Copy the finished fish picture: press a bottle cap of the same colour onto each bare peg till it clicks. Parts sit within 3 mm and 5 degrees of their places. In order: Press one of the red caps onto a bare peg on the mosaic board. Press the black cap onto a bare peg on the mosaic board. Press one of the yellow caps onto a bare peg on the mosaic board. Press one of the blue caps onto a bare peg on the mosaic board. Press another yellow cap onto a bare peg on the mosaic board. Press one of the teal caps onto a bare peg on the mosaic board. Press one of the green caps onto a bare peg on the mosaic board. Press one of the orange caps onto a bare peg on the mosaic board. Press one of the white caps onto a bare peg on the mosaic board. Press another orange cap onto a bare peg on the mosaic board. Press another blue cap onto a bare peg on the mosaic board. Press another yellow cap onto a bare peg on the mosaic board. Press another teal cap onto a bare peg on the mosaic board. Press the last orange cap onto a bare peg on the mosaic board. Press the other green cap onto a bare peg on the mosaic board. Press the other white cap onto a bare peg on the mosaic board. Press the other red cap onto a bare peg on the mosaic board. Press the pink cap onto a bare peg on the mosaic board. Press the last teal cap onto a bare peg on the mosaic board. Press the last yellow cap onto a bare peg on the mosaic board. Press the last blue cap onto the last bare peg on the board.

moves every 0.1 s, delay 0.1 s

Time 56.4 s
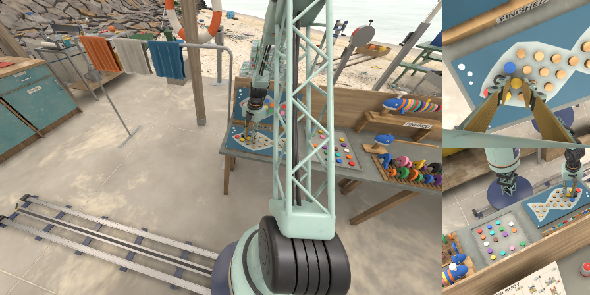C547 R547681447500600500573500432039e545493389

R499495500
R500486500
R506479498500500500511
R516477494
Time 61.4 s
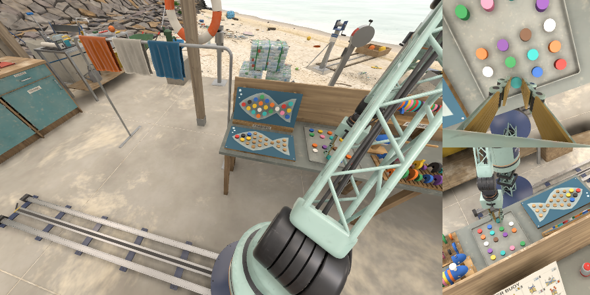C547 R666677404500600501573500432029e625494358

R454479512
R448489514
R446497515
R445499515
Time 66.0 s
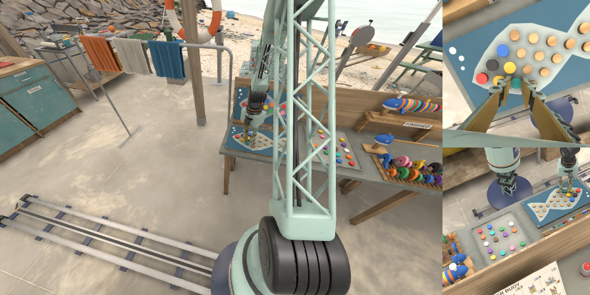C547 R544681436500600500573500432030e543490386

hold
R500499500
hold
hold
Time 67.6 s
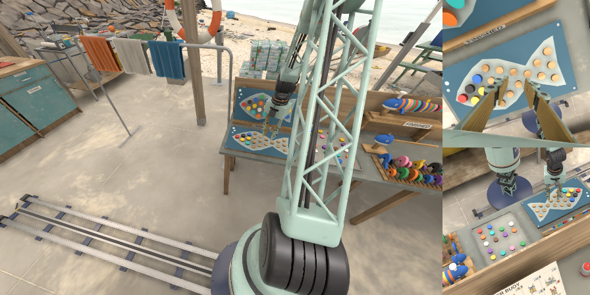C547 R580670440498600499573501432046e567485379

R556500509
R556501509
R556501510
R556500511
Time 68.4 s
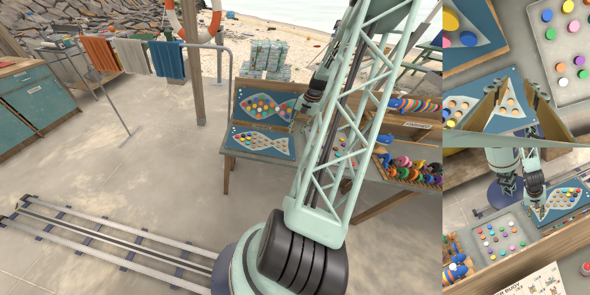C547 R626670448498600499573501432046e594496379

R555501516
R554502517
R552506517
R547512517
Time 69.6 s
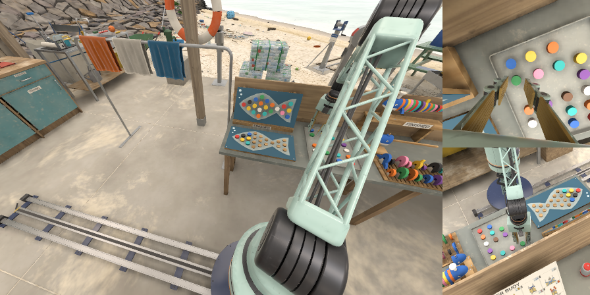C547 R665678461499600500573500432046e616518385

R500513500
R500516500
R499511500500500500460
R500506500501500499460
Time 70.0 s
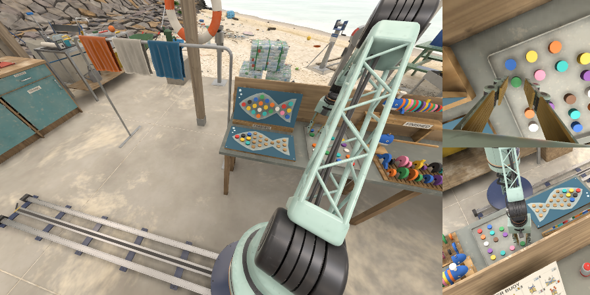C547 R665682461499600499573500432046e617520386

R500504500501500499460
R500501499500500500467
R500501500
hold
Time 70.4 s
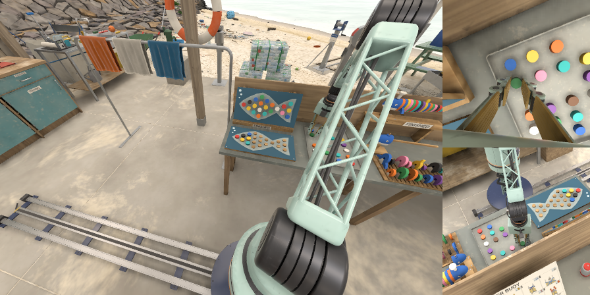C547 R665684461500600500573500432030e617521386

hold
hold
hold
R498489499
R493477497
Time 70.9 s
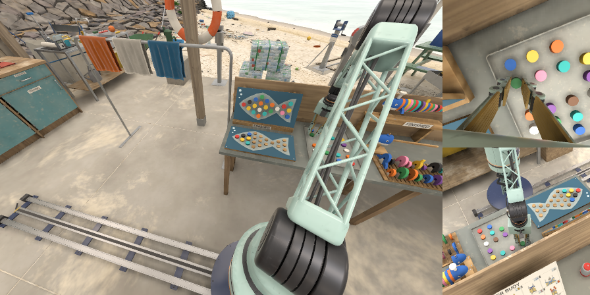C547 R665684460500600500573500432029e617521386

R481467490
R468468485
R455478482
R447488484
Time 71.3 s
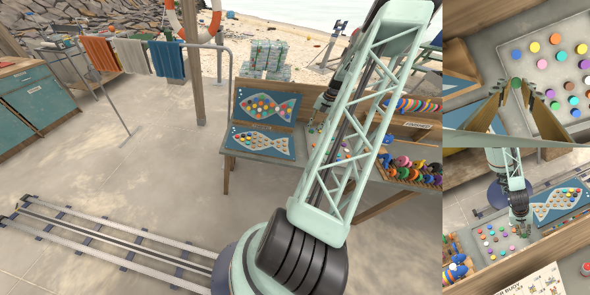C547 R656671456501600501573500432029e611509381

R444498487
R443499490
R443500494
R442500497
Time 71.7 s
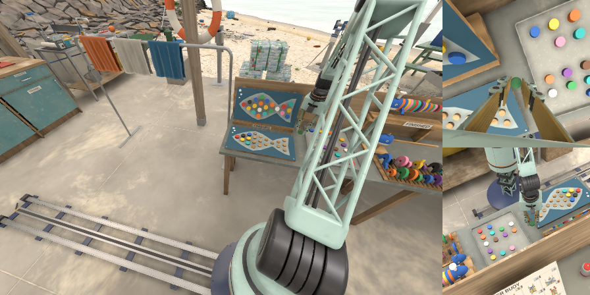C547 R632670451501600501573500432029e598498379

R441500500
R441500502
R442501506
R443500508
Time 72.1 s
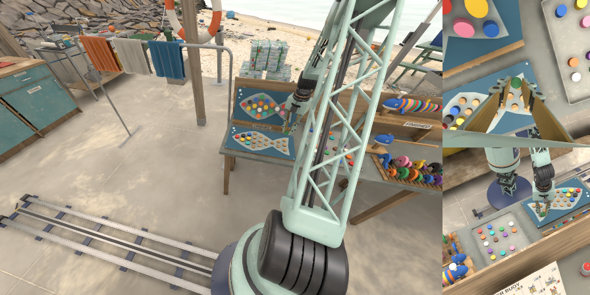C547 R608670450501600500573499432029e584493381

R443500510
R443501511
R443501513
R445502515
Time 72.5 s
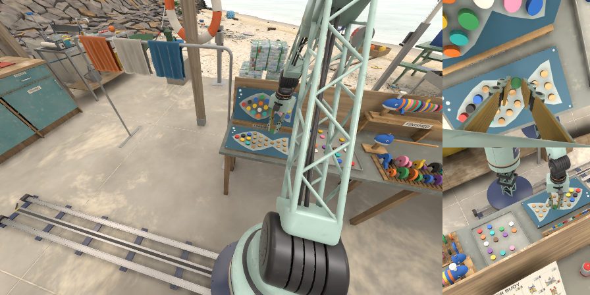C547 R585670454501600500573499432029e569491384

R448505515
R454509514
R467513510
R481515507
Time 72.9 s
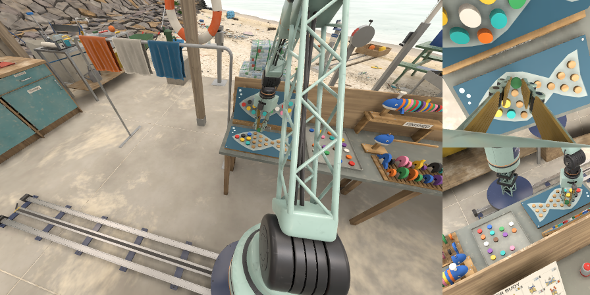C547 R564672460501600499573498432029e556493389

R492511503
hold
hold
hold
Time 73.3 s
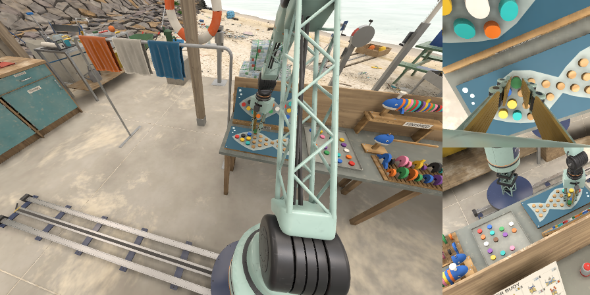C547 R561675461500600500573500432029e553496391

R500506501
R501510501
R501511501
R500508500
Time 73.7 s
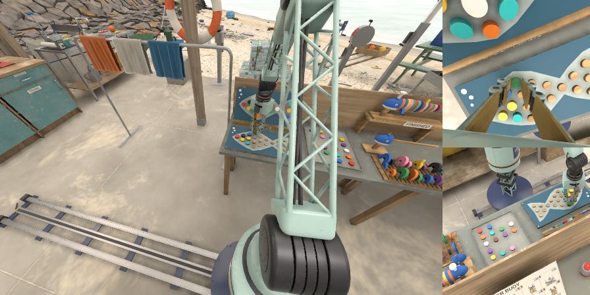C547 R561678461500600499573500432029e554497392

R500508500
R500510500
R500510500
R500511500
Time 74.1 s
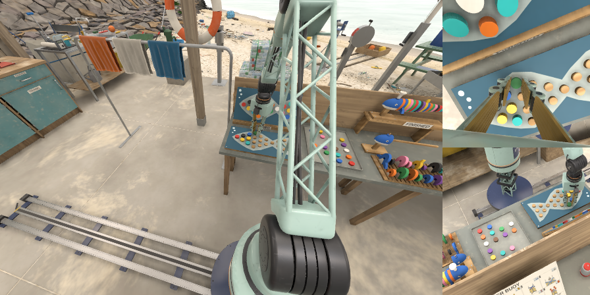C547 R561681461500600500573500432030e554500394

R500511500
R500511500
hold
hold
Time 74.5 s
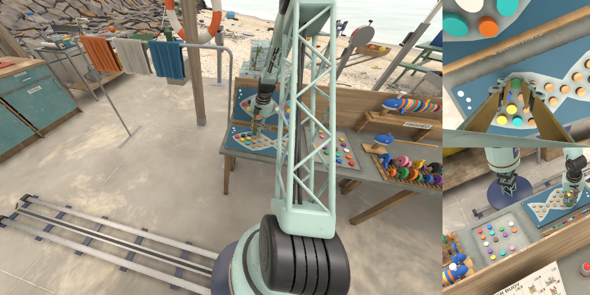C547 R561681462500600500573500432030e554500395

R500503500
R500498500
R500497500
hold
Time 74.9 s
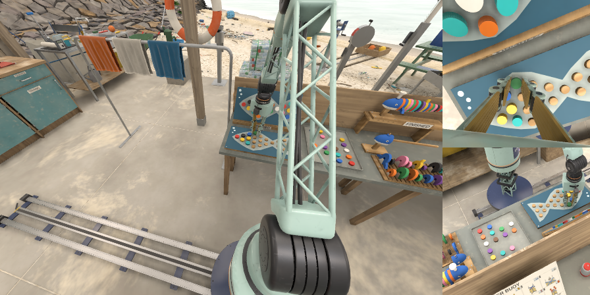C547 R561681461500600500573500432030e554500394

hold
hold
R500501500
R500502500500500500510
R500502500500500500505
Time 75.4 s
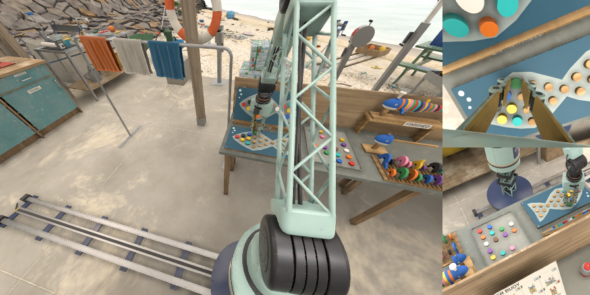C547 R561681461500600500573500432030e554500394

hold
hold
hold
hold
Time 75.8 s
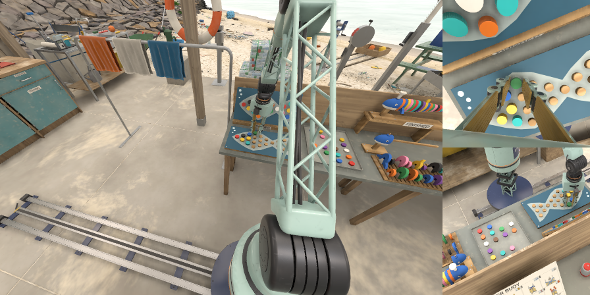C547 R561681461500600500573500432035e554500394

R500499500
R500493500
R500488500500500500479
R500490500
R499497499
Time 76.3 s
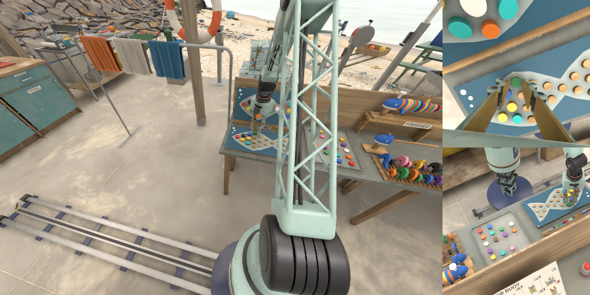C547 R561678461500600500573500432035e554498393

hold
hold
hold
R500501500
R500503500
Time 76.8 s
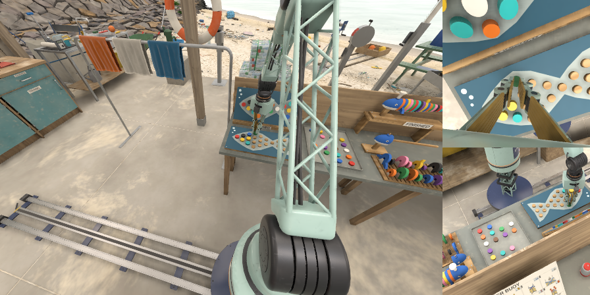C547 R561678461500600500573500432014e553497392

R500506501
R500507500
R500507500
R500507500
